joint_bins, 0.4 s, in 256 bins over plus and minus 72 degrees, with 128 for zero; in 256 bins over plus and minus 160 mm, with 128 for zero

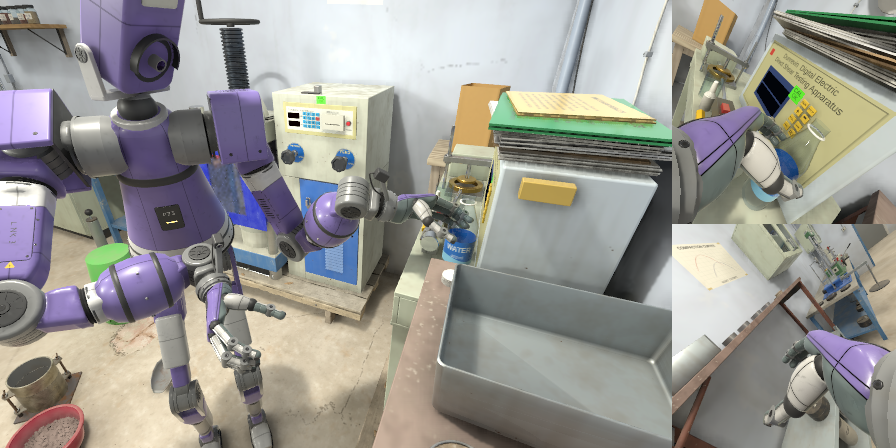R joints 71 11 -100 113 -30 -91 172, 432 148 8, 60 77 -23, 79 -61 0, 78, tips 15 0 125, 21 93 126, 4 93 125, -12 94 122. L joints 22 17 30 128 -31 -79 109, 397 554 104, 81 47 -34, 50 -87 0, 70, tips 15 -4 125, 21 -90 125, 4 -89 125, -12 -90 122. Torso joints 492. Camera 843 115 442, -81 32 -49, 37 93 -1

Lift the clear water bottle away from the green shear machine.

128 128 128 128 128 128 128 206 128 128 128 128 128 128 128 128 128 128 128 128 129 128 128 126 128 129 129 178 128 126 128 128 131 127 128 130 128 128 131 128 128
